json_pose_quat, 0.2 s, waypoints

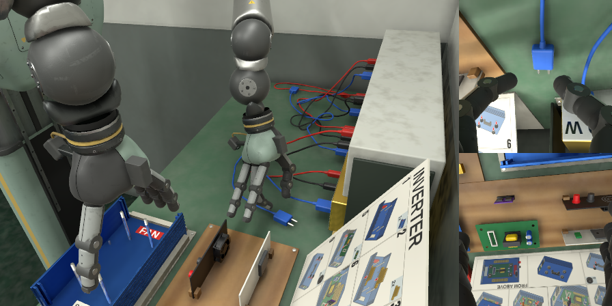R 474 -282 215, 0 0 -100, 0 100 0, 126, tips 0 -75 145, 23 74 147, 0 74 147, -23 74 147. L 578 16 62, 29 -20 -93, 39 92 -7, 34, tips 0 27 145, 23 -102 129, 0 -25 146, -23 -102 129. Base. Camera 759 -521 567, -38 73 -57, 91 42 -7
{"right": {"position": [0.474, -0.282, 0.215], "rotation": [0.001, 0.000, -1.000, 0.000], "gripper": 0.126, "thumb": [0.000, -0.075, 0.145], "index": [0.023, 0.074, 0.147], "middle": [0.000, 0.074, 0.147], "ring": [-0.023, 0.074, 0.147]}, "left": {"position": [0.578, 0.016, 0.062], "rotation": [0.166, 0.190, 0.965, -0.070], "gripper": 0.034, "thumb": [0.000, 0.027, 0.145], "index": [0.023, -0.102, 0.129], "middle": [0.000, -0.025, 0.146], "ring": [-0.023, -0.102, 0.129]}, "base": [0.000, 0.000, 0.000]}

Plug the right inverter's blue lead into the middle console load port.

{"left": {"position": [0.580, 0.018, 0.046], "rotation": [0.166, 0.161, 0.971, -0.061], "thumb": [0.000, 0.028, 0.145], "index": [0.023, -0.103, 0.129], "middle": [0.000, -0.026, 0.146], "ring": [-0.023, -0.103, 0.130]}}
